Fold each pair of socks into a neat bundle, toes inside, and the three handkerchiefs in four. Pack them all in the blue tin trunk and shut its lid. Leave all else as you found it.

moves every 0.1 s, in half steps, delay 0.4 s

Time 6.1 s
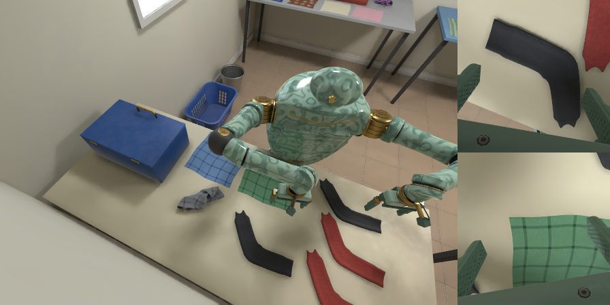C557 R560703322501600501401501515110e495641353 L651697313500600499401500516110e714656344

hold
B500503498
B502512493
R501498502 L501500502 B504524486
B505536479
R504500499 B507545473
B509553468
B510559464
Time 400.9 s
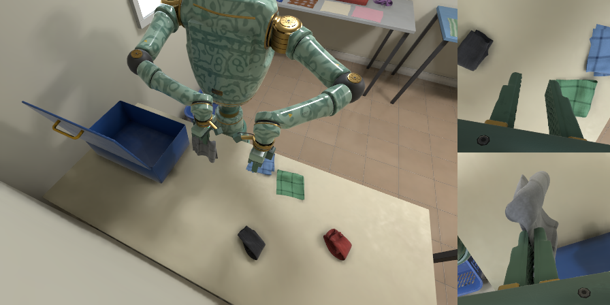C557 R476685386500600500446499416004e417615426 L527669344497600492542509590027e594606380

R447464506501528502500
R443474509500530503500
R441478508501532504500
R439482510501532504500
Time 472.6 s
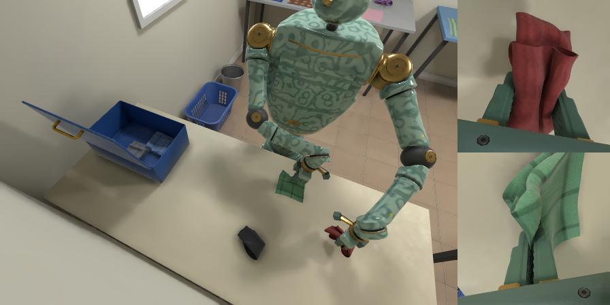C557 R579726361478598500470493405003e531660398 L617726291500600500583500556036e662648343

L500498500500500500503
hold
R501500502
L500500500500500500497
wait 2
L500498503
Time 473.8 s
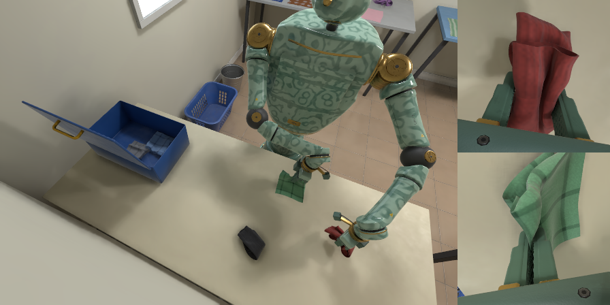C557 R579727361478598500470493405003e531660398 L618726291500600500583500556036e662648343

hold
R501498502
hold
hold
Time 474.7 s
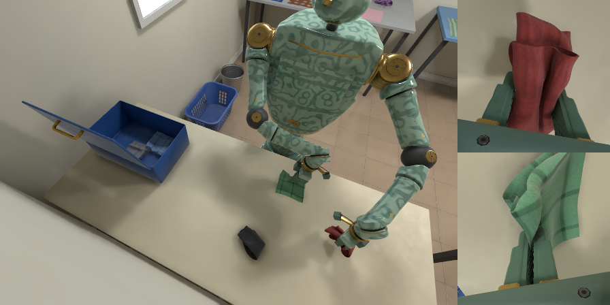C557 R579727361478598500470493405003e531660398 L618726291500600499583500556036e663648343

R491462479504500499500 L499462511502490499500
R490460480506502498500 L497460512501488502500
R490456480504504499500 L497460515500486500500
R487454480502506499500 L496458518500482500500
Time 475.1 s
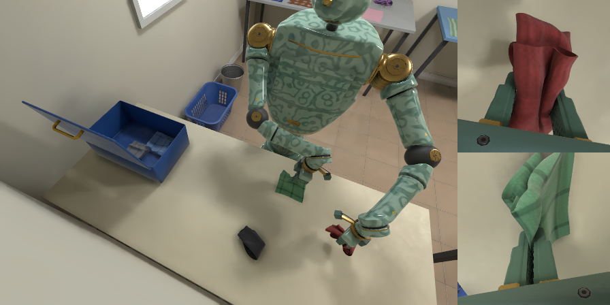C557 R579722358479598502470495405003e531658397 L617722292500600499580500559033e665646342

R485454481502508499500 L496454521500480500500
R482452484503510500500 L497454522502480499500
R481450489503510500500 L496456524502478499500
R478448494502512499500 L493458523501478502500
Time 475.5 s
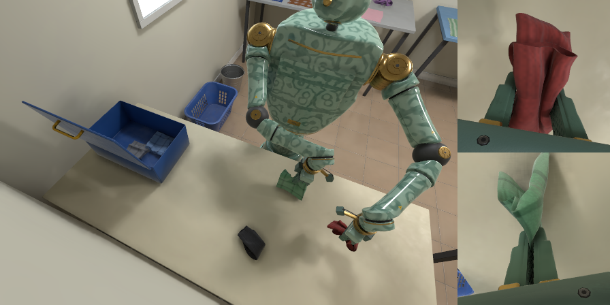C557 R576713353480598505467499405003e529652393 L617713295500600499573501568033e670641342

R474448502502520499500 L494462525501476502500
R472448509500528500500 L494464525502472499500
R468448515501532502500 L492468526502472499500
R465448517501532502500 L492470526500472500500
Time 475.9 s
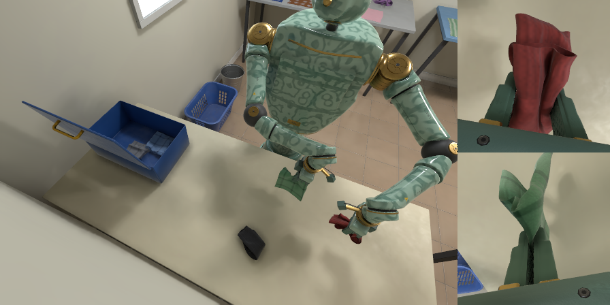C557 R572702350481598508460500408003e525646390 L616704300500600499561501579033e674637342

R464446518502530499500 L494472528500472500500
R462446520502530499500 L492472526502470499500
R462448520502532499500 L490472526502470499500
R465452520501532502500 L490474526500472500500
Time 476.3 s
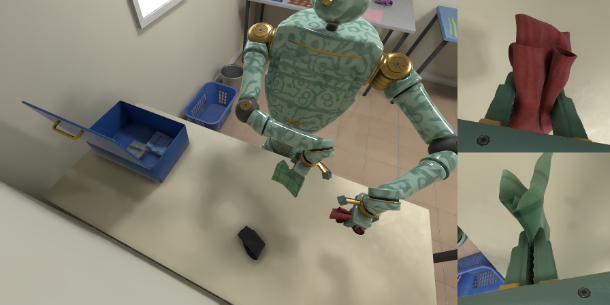C557 R566693352483598511444500417003e518640388 L615698305500600500546500589033e676634342

R468454520501532502500 L492476526500472500500
R470456521502532499500e460462511 L492478526503472500500
R472458519502532499500e461466512 L488476524503472500500
R472458519500532500500 L487478525500472500500
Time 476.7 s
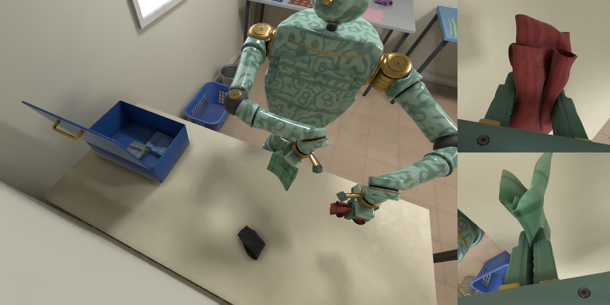C557 R558682356486598515427500432003e507629388 L613692310500600499526501597033e677631342

R470460521500532500500 L488480524500472500500
R473462521500530500500 L490480523500474500500
R481470518503524500500 L489484519502478499500
R487480513503516500500 L493490513502484499500
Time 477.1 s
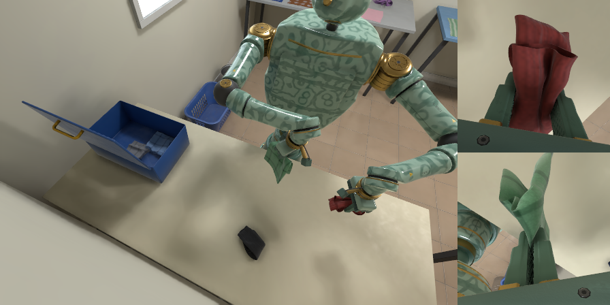C557 R552673360490598518413500451003e499621390 L611687315500600500506500600033e678628341

R492490506500508500500 L496496508500492500500
L500498503
hold
hold
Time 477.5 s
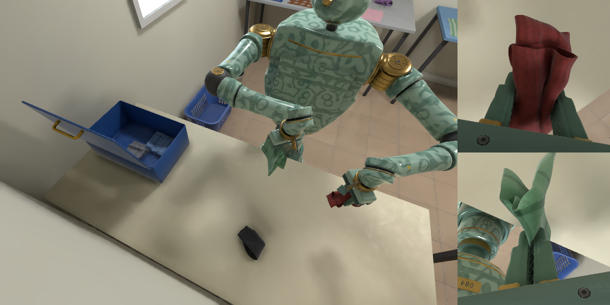C557 R547665364494598520405500468003e492613394 L609684320500600500488500599033e678626341

hold
hold
hold
hold
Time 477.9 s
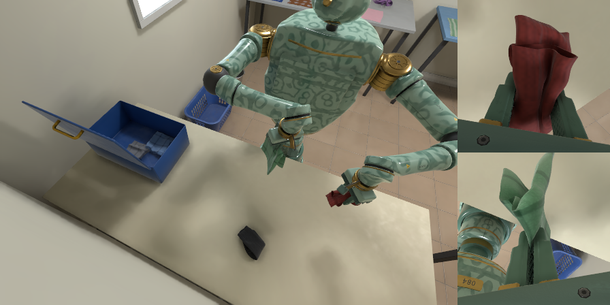C557 R547665364494598520405500470003e490611394 L609684320500600500486500599033e678626340

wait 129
B500498499
B501496498
B501494497
B501493496
B501492495
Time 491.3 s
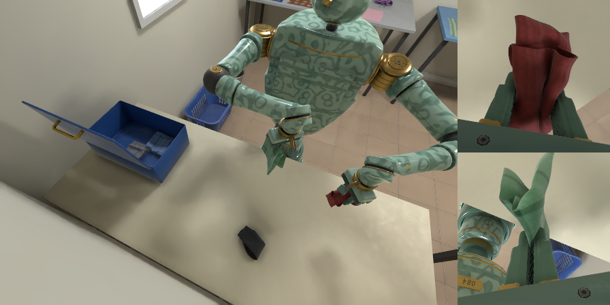C557 R547665364494598520405500470003e490611394 L609684320500600500486500599033e678626340

B501491495
B502490495
B502490495
B502490494
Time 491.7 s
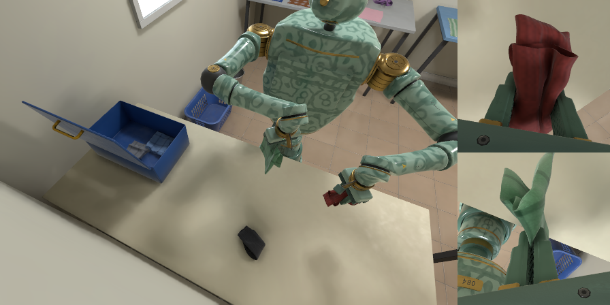C557 R544665365494598520404500471003e488611396 L605684321500600500487500599033e675626340

B501490494
B501490494
B501490495
B502491495
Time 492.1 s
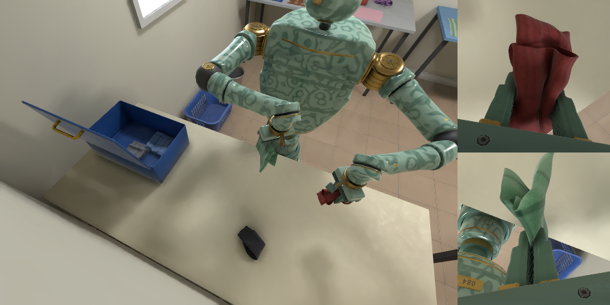C557 R538665367494598520404500473003e482611399 L599684322500600500488500599033e668626340

B502492496
B501493496
B500494497
B500496498
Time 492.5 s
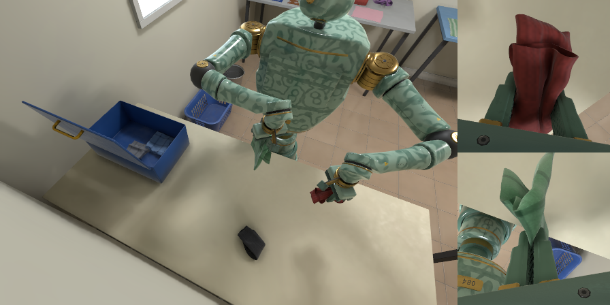C557 R533665370495598520403500474003e477611402 L593684323500600500490500599033e662626340

R501498502
B501499499
hold
B500498499
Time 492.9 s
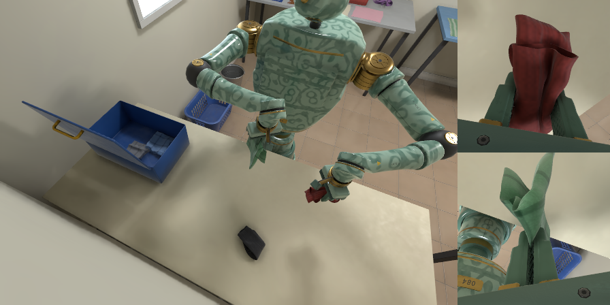C557 R529665371495598520403500475003e475611404 L589684324500600500491500600033e659626340

B500496498
B501494497
B501493496
B501492495
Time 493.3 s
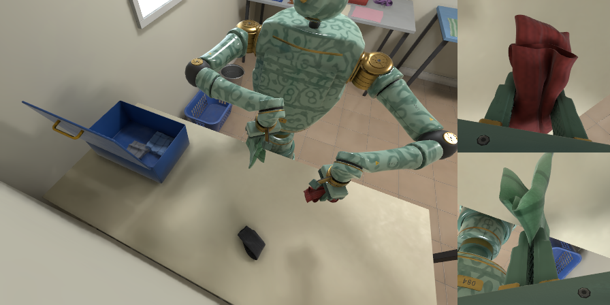C557 R529665371495598520403500475003e474611404 L588684324500600500491500600033e658626340

B502491495
B502490495
B501489495
B501489494
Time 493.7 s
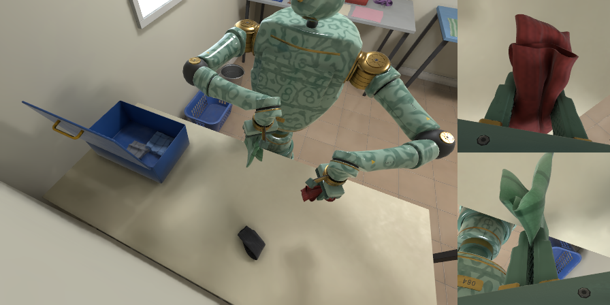C557 R526665372495598520403500476003e472611406 L585684324500600500492500600033e655626340

B502490494
B502490494
B501491495
B501491496
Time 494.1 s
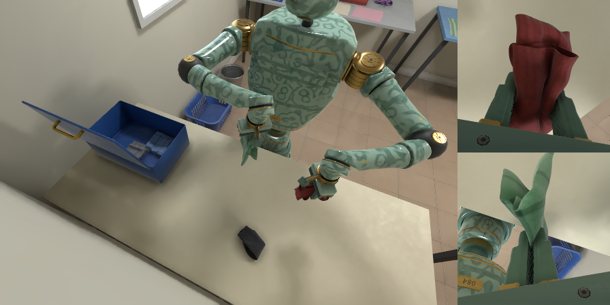C557 R521665374495598520403500478003e467611409 L579684326500600500494500600033e650626341

B501493496
B501494496
B501495497
hold
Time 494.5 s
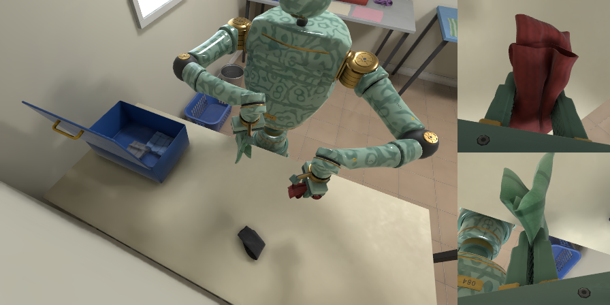C557 R516665377496598520402500479003e462611412 L573684327500600500495500600033e644626341

B500498499
hold
B500498499
B501497499
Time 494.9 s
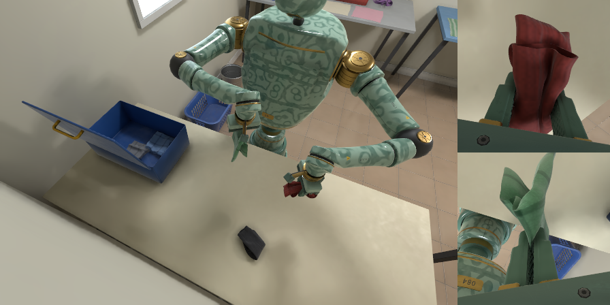C557 R512665378496598520402500480003e459611414 L569684328500600500496500600033e640626341

B501496498
B501495497
B501493496
B501492495
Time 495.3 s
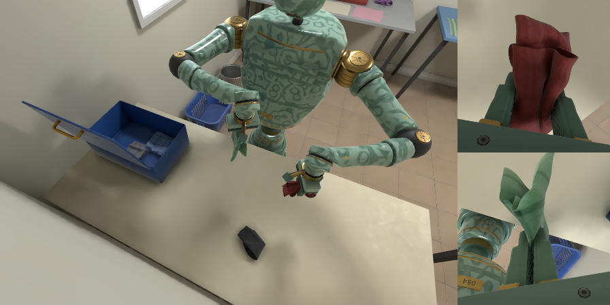C557 R512665379496598520402500481003e459611415 L568684329500600500497500600033e639626341

B501491495
B502490495
B502489495
B502490494
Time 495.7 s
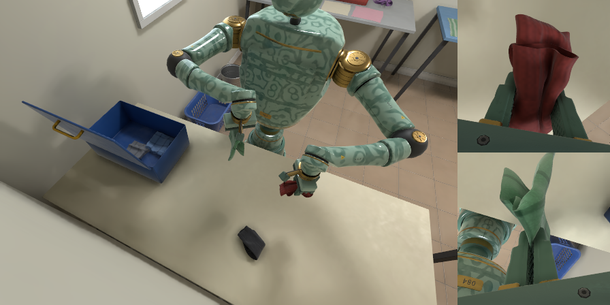C557 R508665380496598520402500482003e455611417 L565684329500600500498500600033e635626342

B501490494
B501490494
B501489495
B502490495
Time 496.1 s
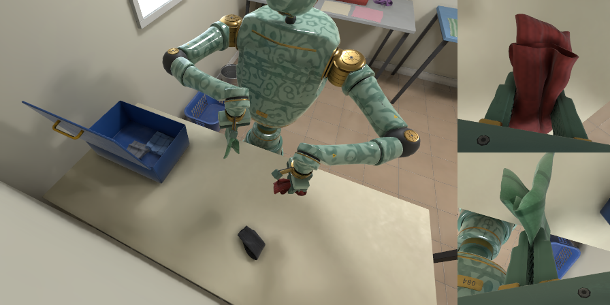C557 R503665383497598520401500483003e451611421 L559684331500600500499500600033e629626342

B502491495
B501492495
B501493496
B501494497
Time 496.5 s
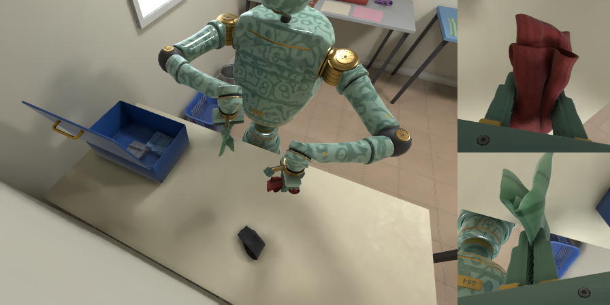C557 R498665386497598520401500485003e446611424 L553684333500600500501500600033e623626343

B501496498
B500497498
hold
hold
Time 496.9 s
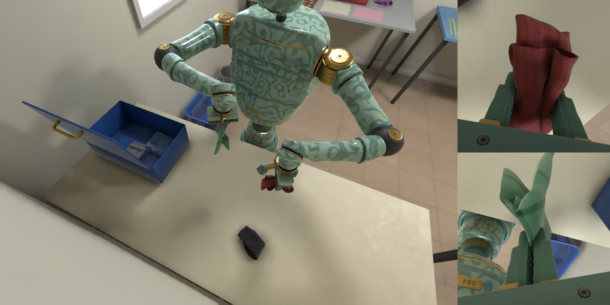C557 R494665388497598520401500486003e443611427 L548684334500600500502500600033e619626343

B500499500
B501497499
B501495497
B501494497
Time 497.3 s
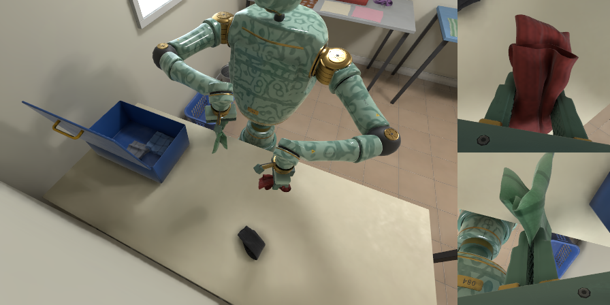C557 R493665388497598520401500487003e442611428 L546684335500600500503500600033e618626343

B501493496
B501492496
B501492495
B502491495
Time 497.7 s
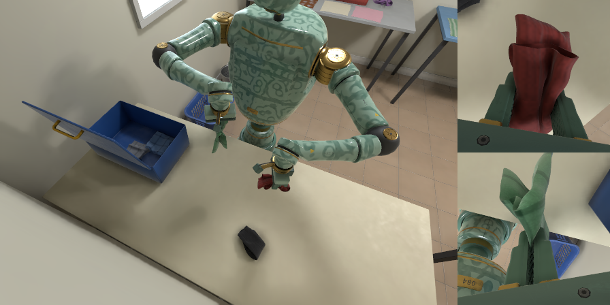C557 R491665389497598520401500487003e440611429 L544684335500600500503500600033e615626344

B502490494
B501489494
B501489494
B502489495
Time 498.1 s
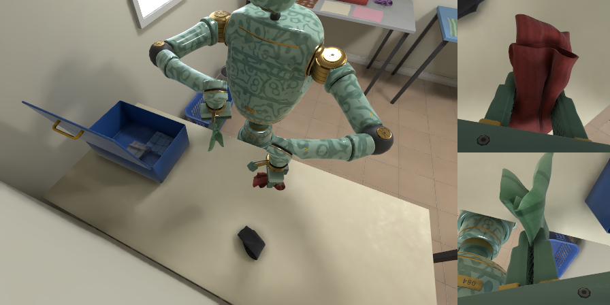C557 R488665391498598520401500488003e438611431 L541684337500600500504500600033e612626344

B502490495
B501491495
B501491495
B501491495
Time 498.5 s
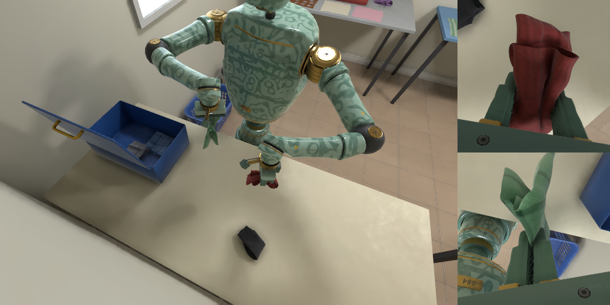C557 R482665395498598520401500490003e432611436 L534684339500600500506500600033e604626345

B501493496
B501494497
B501495497
B501497498
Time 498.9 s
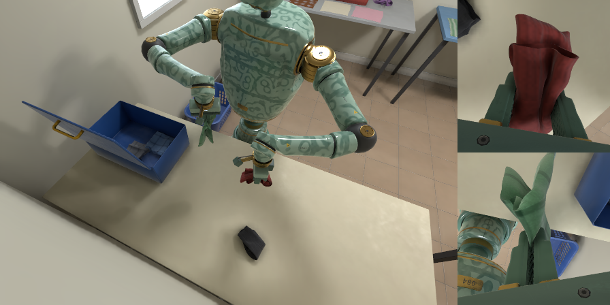C557 R478665397498598521400500491003e429611439 L529684341500600500507500600033e601626346

B500498499
hold
B500499499
B501498498
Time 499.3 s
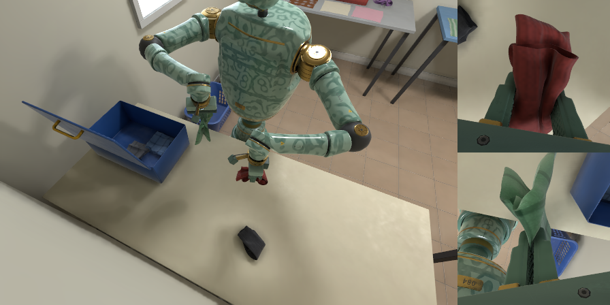C557 R475665399498598521400500492003e426611441 L525684342500600500508500600033e597626347

B501496498
B501495498
B501493497
B501492495
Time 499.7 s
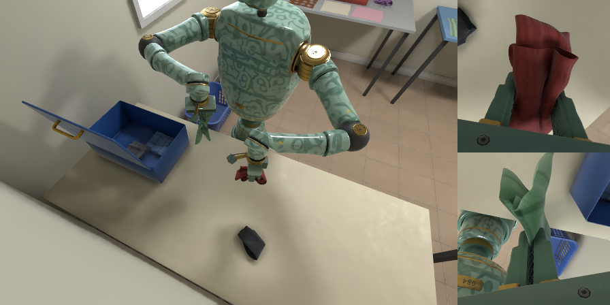C557 R474665400498598520400500493003e426611442 L524684343500600500509500600033e595626347

B501491495
B501491495
B502490495
B502490494
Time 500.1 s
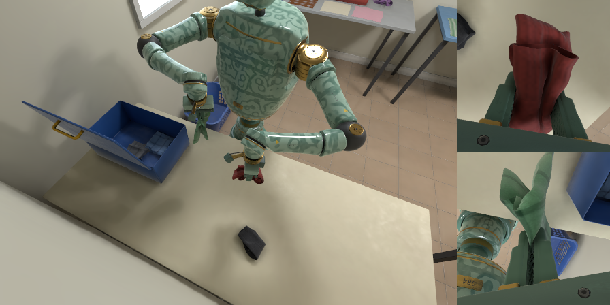C557 R472665401499598521400500493003e424611444 L522684344500600500509500600033e593626348

B502489494
B501489494
B501490495
B501491495
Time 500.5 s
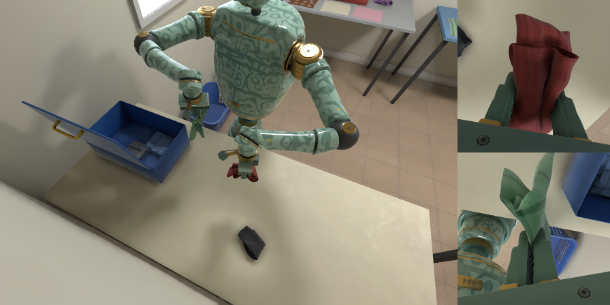C557 R467665404499598521400500495003e419611448 L516684346500600500511500599033e586626349

B502491495
B502491495
B501493496
B501494497
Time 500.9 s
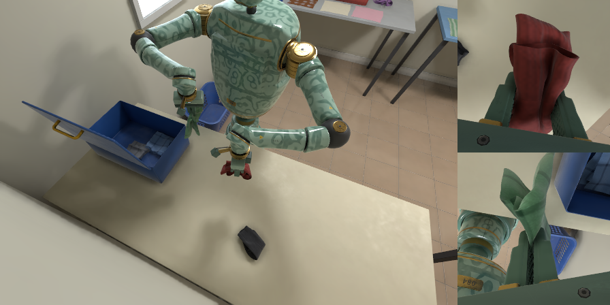C557 R462665408499598521400500497003e416611452 L510684349500600500512500599033e582626350

B501495497
hold
B500498499
hold
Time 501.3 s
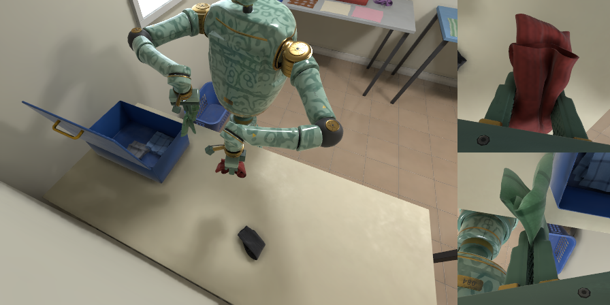C557 R458665411500598521400500498003e412611455 L505684351500600500514500599033e576626351

B500499499
B500498499
B501496498
B501494497
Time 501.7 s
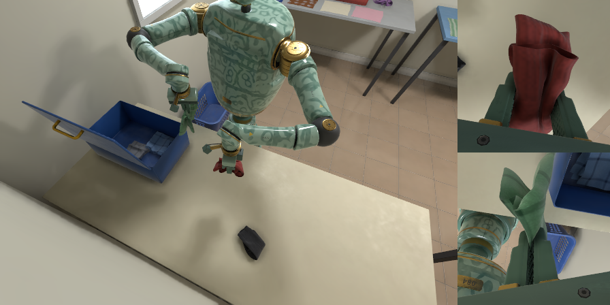C557 R456665411500598521400500498003e411611456 L503684352500600500514500599033e575626352

B501493496
B501492496
B501491495
B501490495
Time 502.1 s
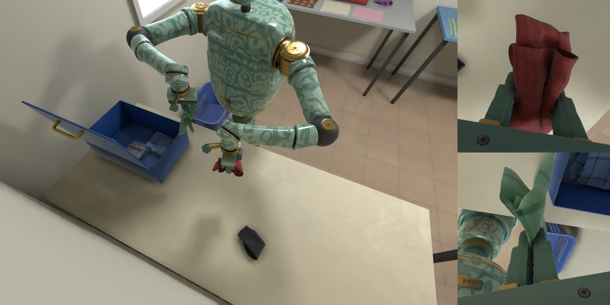C557 R456665412500598521400500499003e410611457 L502684352500600500515500599033e574626352

B502490494
B502490494
B502490494
B501489495
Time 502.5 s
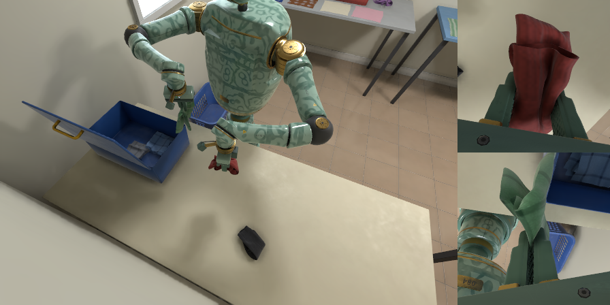C557 R451665415500598521400500500003e406611462 L497684355500600500516500599033e568626354

B501490495
B501490495
B502491495
B502492496
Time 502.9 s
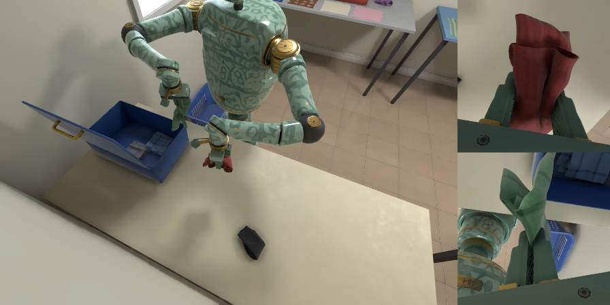C557 R447665418500598521400500502003e403611465 L492684357500600500518500598033e564626355

B501494496
B500495497
B500497498
B501498499
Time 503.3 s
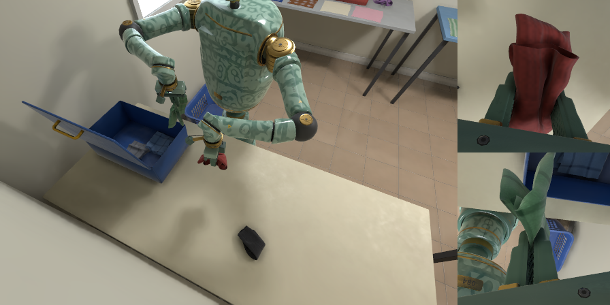C557 R442665422501598520400500503003e399611470 L486684360500600500519500598033e557626357

hold
hold
hold
hold
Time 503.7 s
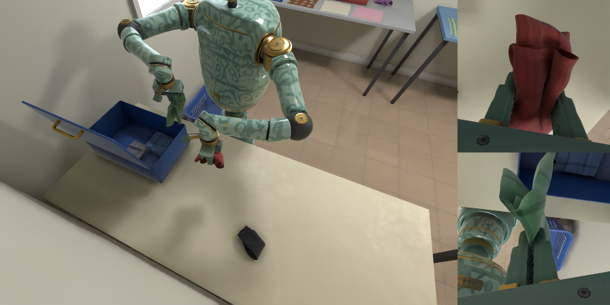C557 R441665424501598520400500504003e398611471 L484684362500600500520500598033e556626357

hold
hold
hold
hold
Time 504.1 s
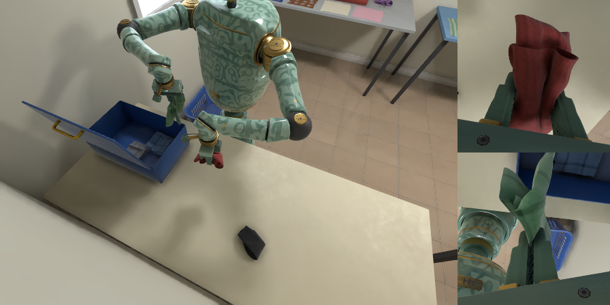C557 R440665424501598521400500504003e397611471 L484684362500600500520500598033e555626357

hold
hold
hold
hold
